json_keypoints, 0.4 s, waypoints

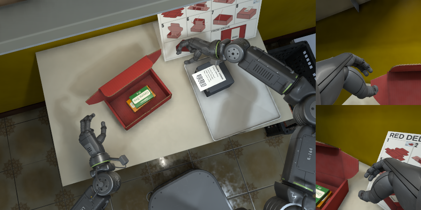R 660 -224 165, 3 63 -77, 99 11 13, 31, tips 13 18 104, 20 61 105, 5 61 105, -8 34 56, -18 33 50. L 576 149 222, 71 -46 -53, -70 -44 -56, 31, tips 12 -18 104, 20 -61 106, 5 -61 105, -8 -34 55, -18 -33 50. Base. Camera 376 30 1052, 18 -10 -98, -46 -89 0
{"right": {"points": [656.3, -299.9, 257.9, 634.7, -226.5, 162.0, 684.8, -220.9, 168.5], "thumb": [12.6, 17.7, 104.3], "index": [19.5, 60.9, 105.1], "middle": [5.2, 61.5, 105.3], "ring": [-8.5, 33.8, 55.6], "little": [-17.6, 32.9, 50.3]}, "left": {"points": [491.3, 204.3, 285.7, 558.5, 138.0, 207.4, 594.3, 160.1, 235.9], "thumb": [12.4, -17.9, 103.9], "index": [19.5, -61.3, 105.7], "middle": [5.3, -61.1, 105.4], "ring": [-8.0, -34.2, 55.3], "little": [-18.0, -32.7, 49.9]}, "base": [0.0, 0.0, 0.000]}

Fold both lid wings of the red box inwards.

{"right": {"points": [670.7, -299.9, 257.9, 660.0, -206.8, 178.8, 710.4, -211.8, 182.4], "thumb": [12.7, 17.7, 104.3], "index": [19.5, 61.1, 105.1], "middle": [5.2, 61.2, 105.0], "ring": [-8.6, 33.9, 55.8], "little": [-17.7, 32.9, 49.7]}, "left": {"points": [525.9, 259.8, 275.3, 574.0, 174.7, 201.3, 615.1, 201.5, 214.6], "thumb": [12.5, -17.9, 103.8], "middle": [5.4, -61.2, 105.4], "little": [-17.8, -32.8, 50.0]}}
